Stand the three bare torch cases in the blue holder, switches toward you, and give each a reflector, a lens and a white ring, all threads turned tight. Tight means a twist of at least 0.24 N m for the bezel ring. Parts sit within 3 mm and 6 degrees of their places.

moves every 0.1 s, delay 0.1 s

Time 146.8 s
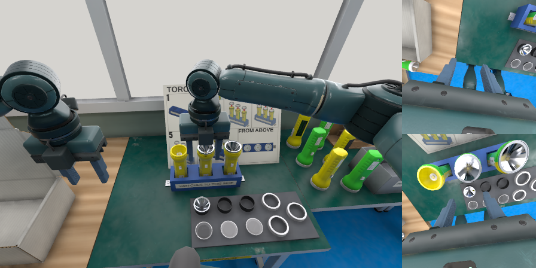C540 R502597332500600501600500507058e574547312 L439588311501600500600499507052e377539271 E496540

R499547487
R499550493
R499547494
R500536495
R500525497
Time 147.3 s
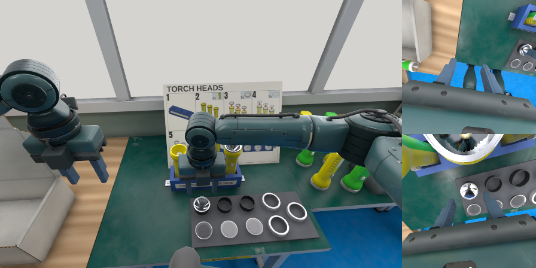C540 R500623323500600500600500507058e574562310 L439588311501600500600499507052e377539270 E496540

R500513499
hold
R500500500
hold
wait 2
R500506500
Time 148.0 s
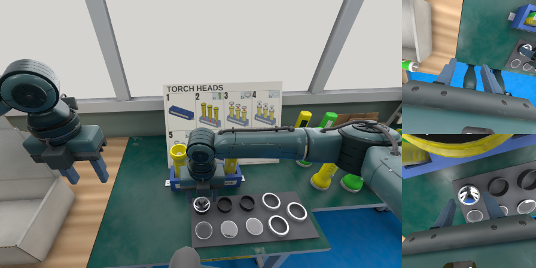C540 R500628323500600500600500507058e574564309 L439588311501600500600499507052e377539270 E496540

R500512500
R500514500e499504499
R500512499e498502500
R500507499500499500500
hold
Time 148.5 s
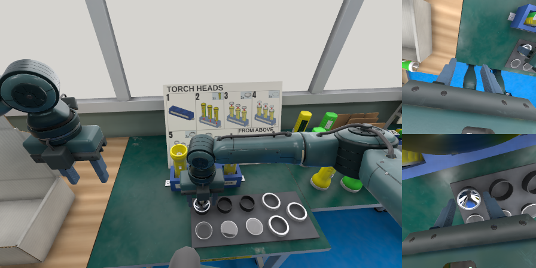C540 R500633323500600500600500507058e573565309 L439588311501600500600499507052e377539270 E496540

hold
hold
R500500500500500500489
hold
hold
hold
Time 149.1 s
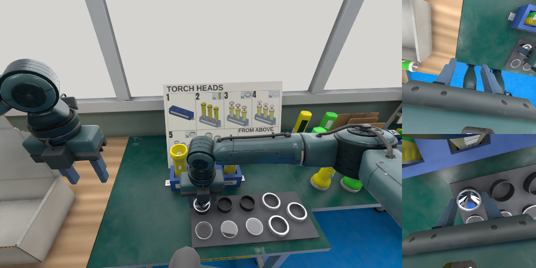C540 R500634323500600500600500508050e573565309 L439588311501600500600499507052e377539270 E496540

R500493500
R500481500
R499468501
R498458503
R497452504
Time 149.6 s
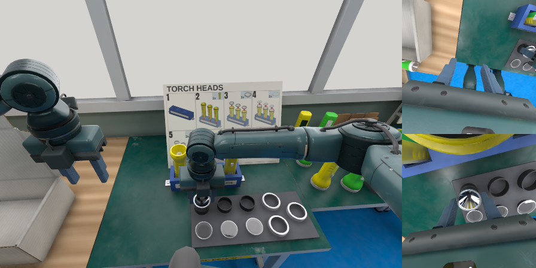C540 R500623323500600500600500508050e574560310 L439588311501600500600499507052e377539270 E496540

R497450505
R495450507e494472505
R493452509
R489460516500501500500
R482474525
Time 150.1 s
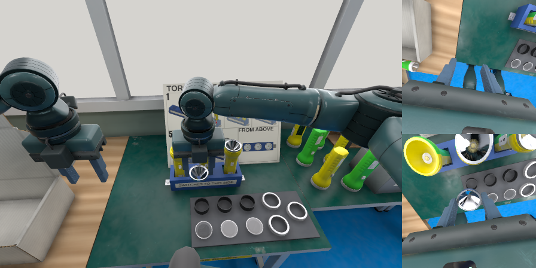C540 R497596327500600500600500508050e570546313 L439587311501600500600499507052e377539270 E496540

R477487532
R475497536
R477501533
R482502525
R489502516
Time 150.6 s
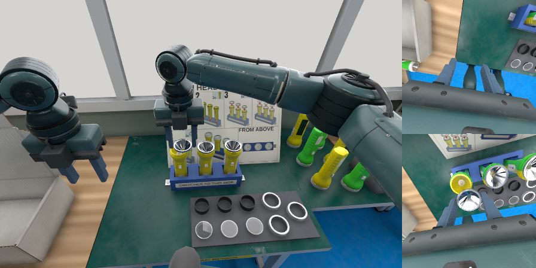C540 R486591342500600499600500507050e556544314 L439587311500600500600500507052e377539270 E496540

hold
hold
hold
R500508501
R500514502
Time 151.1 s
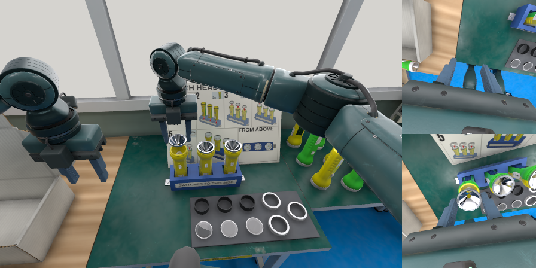C540 R483591346500600500600500507050e551544314 L439587311501600500600499507052e377539270 E496540

R500517501e500505500
R500515500
R500511499
R500508500
R500504500
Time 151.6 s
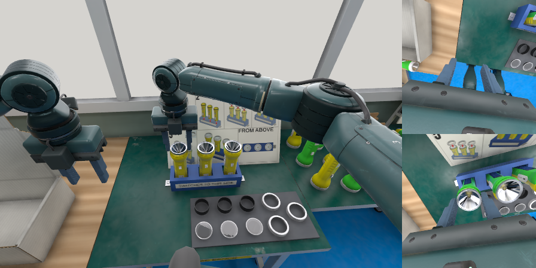C540 R484600347500600500600500507050e551547314 L439588311501600500600499507052e377539270 E496540

hold
hold
R500503501500500500510
R500502500500500500506
R500502500
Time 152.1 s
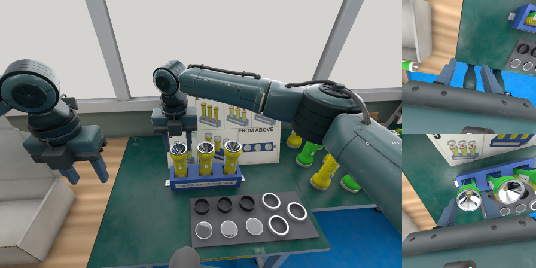C540 R483601347500600500600500507057e551548314 L439588311501600500600499507052e377539270 E496540

hold
R501498499
R502490496
R505483489
R511486474
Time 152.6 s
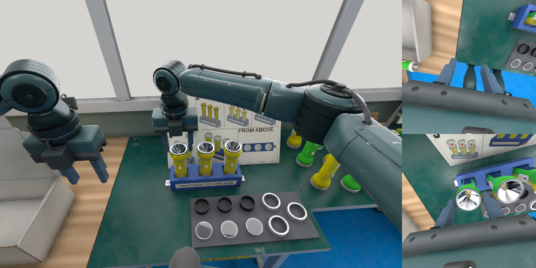C540 R484599346500600500600500507056e552547314 L439588311501600500600499507052e377539270 E496540

R517495460
R520506455e532504498
R519514456e529507497
R517525460e524514496
R515534465e517518496
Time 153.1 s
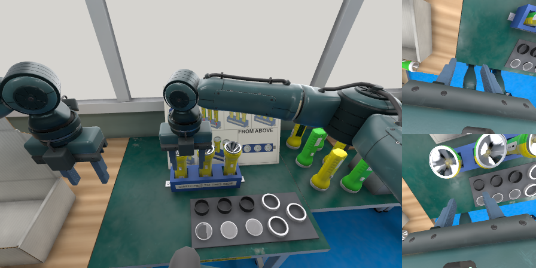C540 R493600324499600501600500507056e569550313 L439589311501600500600499507052e377539270 E496540

R514538468
R513540469
R511541474499500500500
R509542478
R507534485
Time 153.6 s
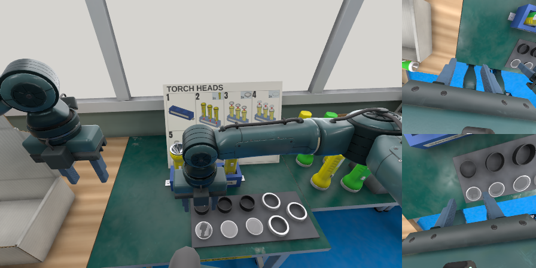C540 R500619309500600501600500507056e575559310 L439588311501600500600499507052e377539270 E496540

R504524491
R501513496
hold
hold
hold
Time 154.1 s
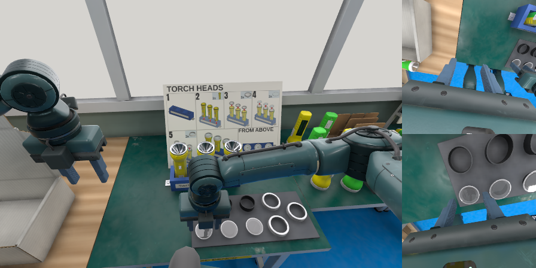C540 R502630305500600500600500507056e576566308 L439588311501600500600499507052e377539270 E496540

hold
hold
R500500501
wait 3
R500505500
R500511500
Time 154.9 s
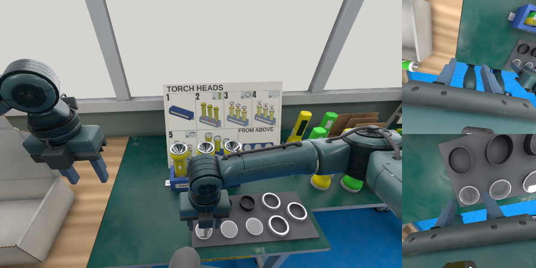C540 R502630305500600500600500507056e576566308 L439588311501600500600499507052e377539270 E496540

R500513499
R500511499500499500500
R500507500
hold
hold
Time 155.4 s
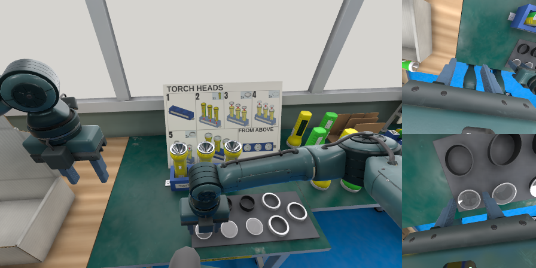C540 R502636305500600500600500508056e576568308 L439588311501600500600499507052e377539270 E496540

hold
R500500500500500500488
hold
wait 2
R500492500
R500478500e501486504
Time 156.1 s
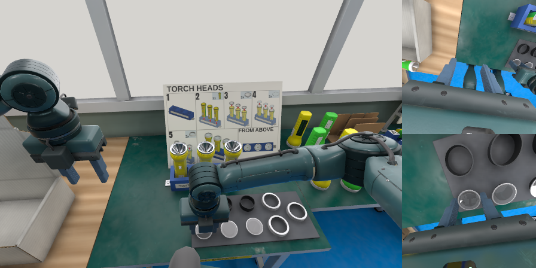C540 R502636305500600500600500508046e576568308 L439588311501600500600499507052e377539270 E496540

R498465505e499479506
R494456514e496476507
R491453521e492476507
R488454526e490475507
R487455529
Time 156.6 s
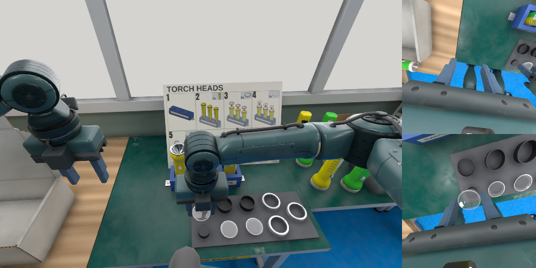C540 R499617310500600500600500508046e575558311 L439588311501600500600499507052e377539270 E496540

R487455530
R486460532
R484469537
R482482541
R481493544
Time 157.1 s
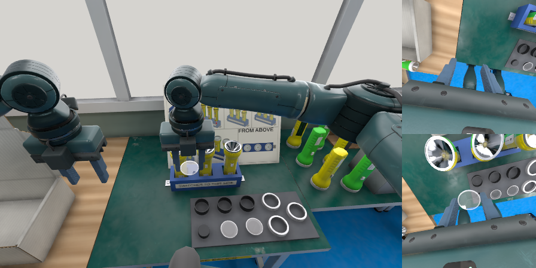C540 R491593330500600499600500508046e562545314 L439588311500600500600500507052e377539270 E496540

R483500540501501500500
R487502532
R491502521
R496501509
hold
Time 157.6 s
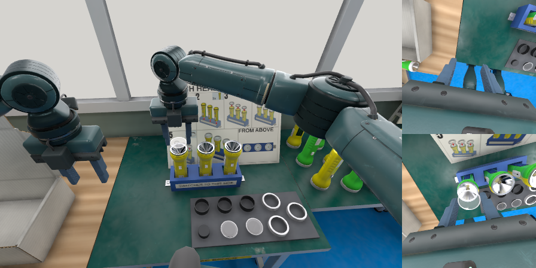C540 R484592346500600499600500507046e551545314 L439588311500600500600500507052e377539270 E496540

hold
hold
hold
R500508500e501501500
R500514500e501503500
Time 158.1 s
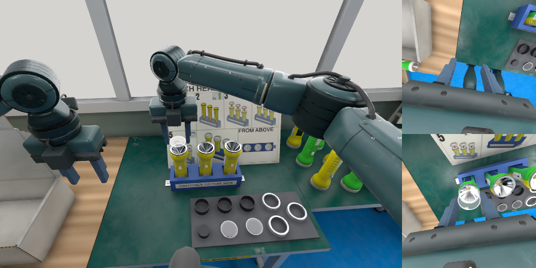C540 R483594347500600500600500507046e551545314 L439588311501600500600499507052e377539270 E496540

R500514500
R500510500
R500506500
hold
hold
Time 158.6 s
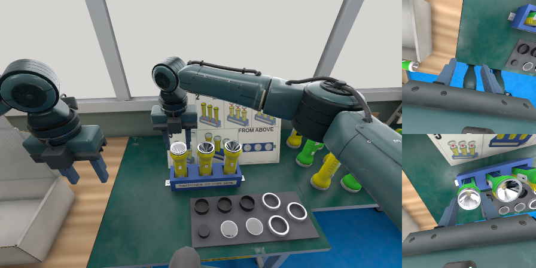C540 R483598347500600500600500507046e551546314 L439588311501600500600499507052e377539270 E496540

hold
R500500500500500500510
hold
hold
hold
R501495498
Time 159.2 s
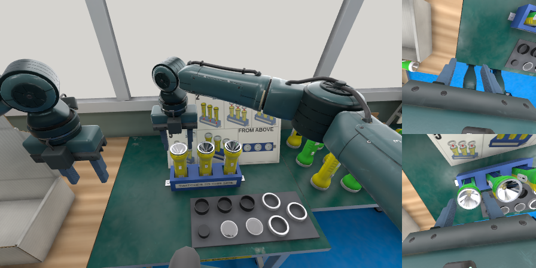C540 R483598347500600500600500507056e551547314 L439588311501600500600499507052e377539270 E496540

R504485495
R512484487
R523491474
R530498466
R533502463 L500500500
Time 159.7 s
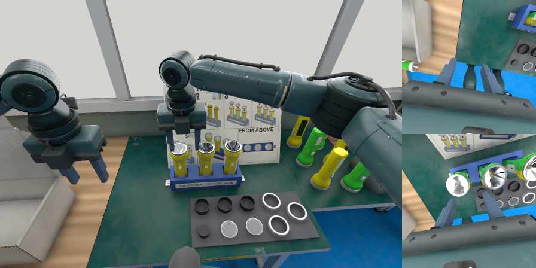C540 R491593338500600501600500507056e559545314 L439588311501600500600499507052e377539270 E496540

R532509463e538504494
R529519466
R527528470
R524534473
R523537474
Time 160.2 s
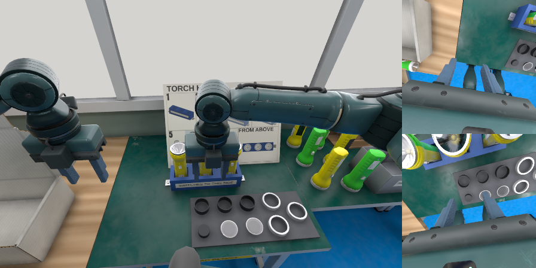C540 R508604319500600501600500507056e583551309 L439588311501600500600499507052e377539270 E496540

R522537474
R520538477
R517540480499499500500
R513536484
R508527490e506509494
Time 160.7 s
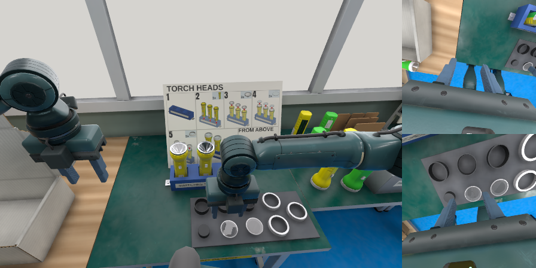C540 R517624308500600500600500508056e592560304 L439588311501600500600499507052e377539270 E496540

R504517495
R502507499
hold
hold
hold
R499506499
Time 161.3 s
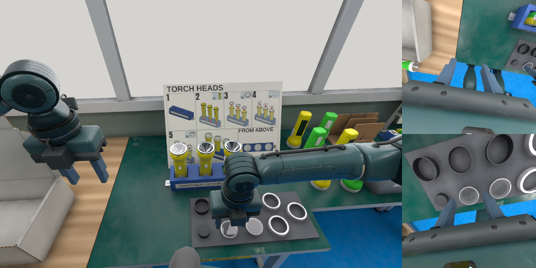C540 R519630306500600500600500507056e593564302 L439588311501600500600499507052e377539270 E496540

R499512499
R500513499
R500511499
R500506499
hold
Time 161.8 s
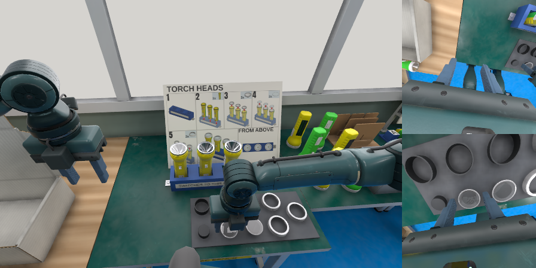C540 R519636306500600500600500508056e593567301 L439588311501600500600499507052e377539270 E496540

hold
R500500500500500500488
hold
hold
hold
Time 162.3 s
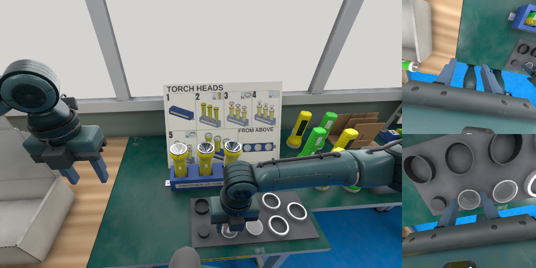C540 R519636306500600500600500508046e593567301 L439588311501600500600499507052e377539270 E496540

R500493500
R500480501
R498466506
R495457513
R492453521
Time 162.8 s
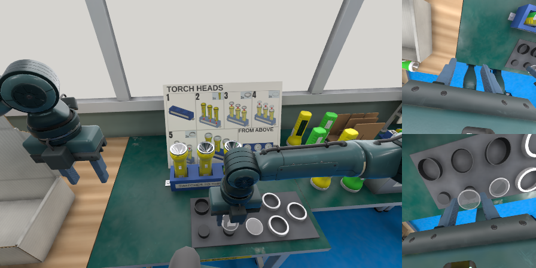C540 R518625307500600500600500508046e593563302 L439588311501600500600499507052e377539270 E496540

R490453527e490475510
R489454530e488473510
R488456530
R488461533
R486469538
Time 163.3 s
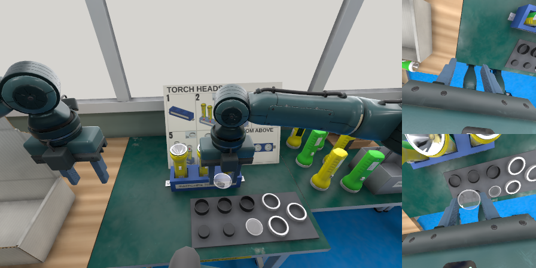C540 R512598324500600500600500508046e585548308 L439589311500600500600499507052e377539270 E496540

R485480542
R484493545
R486500540501501500500
R488502532
R493502521
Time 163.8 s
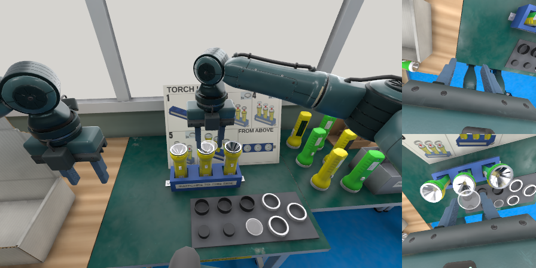C540 R505593344500600499600500507046e574545312 L439589311500600500600500507052e377539270 E496540

R497502509
hold
hold
hold
hold
R500507500
